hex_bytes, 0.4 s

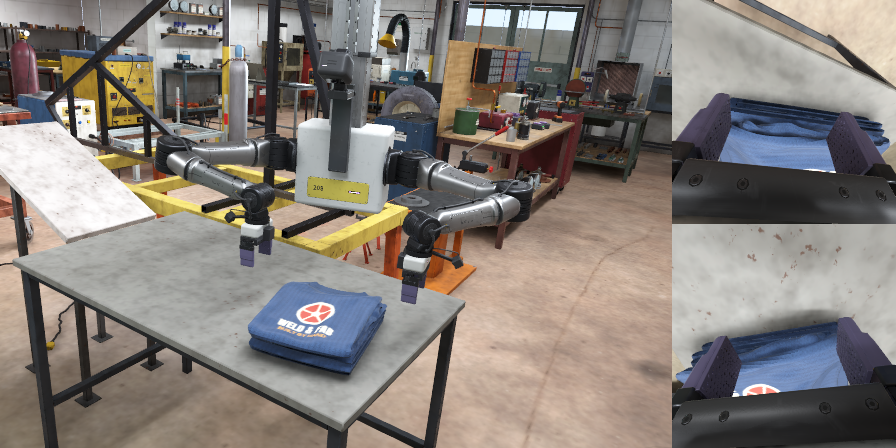R -185 599 1420, 0 100 -1, 35 0 94, 94. L 244 600 1262, 0 100 -1, -35 -1 -94, 94. Base. Camera 762, 2 32 95, 100 -7 0

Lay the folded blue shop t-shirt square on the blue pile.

80883380C80080080000A8107D38048118007FD000800800800
